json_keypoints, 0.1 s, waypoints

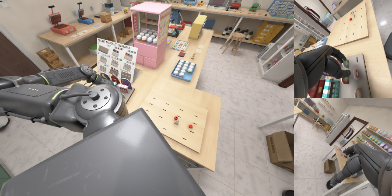R 479 -350 1313, 39 0 -92, 92 0 39, 81, tips 13 -10 103, 18 89 104, 3 90 105, -11 90 102, -24 88 86. L 120 559 949, 0 2 -100, -91 42 1, 31, tips 13 -17 104, 20 -61 106, 6 -61 106, -8 -34 55, -18 -33 50. Base. Head 57 54. Camera 90 62 1474, 32 50 -80, 84 -55 0
{"right": {"points": [432.7, -349.3, 1423.3, 432.5, -349.5, 1293.2, 525.3, -349.8, 1332.0], "thumb": [12.6, -10.4, 103.3], "index": [17.7, 89.0, 104.3], "middle": [3.3, 89.7, 105.3], "ring": [-10.5, 89.9, 102.2], "little": [-23.7, 87.9, 85.7]}, "left": {"points": [120.3, 557.3, 1068.9, 97.0, 569.9, 949.2, 143.0, 548.6, 948.7], "thumb": [12.9, -17.4, 104.5], "index": [19.9, -60.8, 105.9], "middle": [5.6, -60.6, 105.6], "ring": [-8.0, -33.8, 55.1], "little": [-17.8, -33.0, 49.5]}, "base": [0.0, 0.0, 0.000], "head": [0.994, 0.935]}

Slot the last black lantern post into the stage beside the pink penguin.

{"right": {"points": [434.4, -349.9, 1424.0, 432.3, -349.7, 1293.9, 525.7, -349.5, 1331.2], "thumb": [12.5, -10.3, 103.3], "ring": [-10.6, 89.9, 102.2]}, "left": {"points": [180.1, 469.6, 1070.1, 165.2, 490.6, 950.1, 195.6, 449.3, 950.0], "thumb": [12.9, -16.7, 104.6], "middle": [5.6, -60.8, 105.7], "ring": [-8.0, -33.6, 54.5], "little": [-17.7, -32.9, 49.4]}, "base": [0.1, 0.1, -0.001], "head": [0.991, 0.935]}
